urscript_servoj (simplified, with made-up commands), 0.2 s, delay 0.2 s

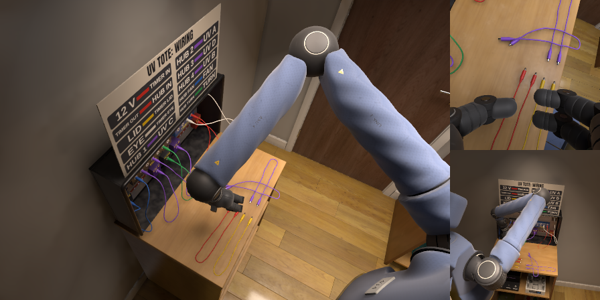R joints 112 6 -122 113 -78 10 -25, 633 -42 162, 5 -38 -92, -83 -54 17, 19, tips 0 -21 158, 15 20 160, -15 20 160. Torso joints 781. Base. Camera 311 341 1132, 41 -45 -79, -68 -73 7
servoj([1.9543, 0.1086, -2.1287, 1.9778, -1.3635, 0.1828, -0.4388])
rq_move(223)
set_thumb([0.000, -0.021, 0.158])
set_index([0.015, 0.020, 0.160])
set_middle([-0.015, 0.020, 0.160])
set_torso([0.781])
set_base([0.000, 0.000, 0.0000])

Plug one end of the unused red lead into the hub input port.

servoj([1.9569, 0.0905, -2.1990, 1.9721, -1.2924, 0.1666, -0.4332])
set_thumb([0.000, -0.022, 0.158])
set_base([0.000, 0.000, -0.0001])
